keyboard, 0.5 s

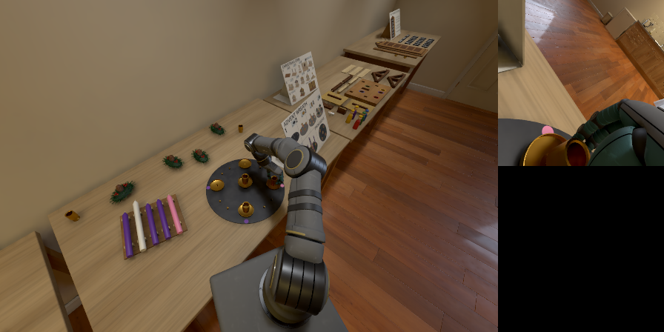R 117 702 548, -1 100 -1, 87 0 -48, 29, tips 15 18 105, 18 60 105, 3 59 105. Base. Head -22 48. Camera 764, 0 74 67, 100 0 0

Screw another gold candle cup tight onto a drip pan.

> w1 q49 z9 thumb -2 -3 0 index 0 6 0 middle 0 5 0
